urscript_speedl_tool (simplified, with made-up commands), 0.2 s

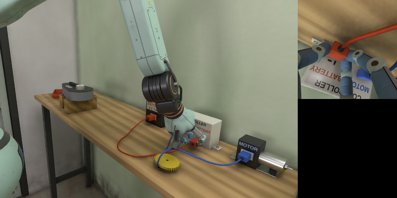R 151 299 610, 46 77 43, -69 1 72, 15, tips 0 -36 146, 5 1 147, -5 1 148. Base. Camera 335, 1 26 96, 100 -5 0

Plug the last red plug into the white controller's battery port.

speedl(in_tool([-0.042, 0.015, -0.004, -0.04, 0.04, 0.09]), a=5)
rq_move(206)
set_thumb([0.000, 0.000, 0.000])
set_index([0.000, 0.000, 0.000])
set_middle([0.000, 0.000, 0.000])
set_base([0.000, 0.000, 0.00])
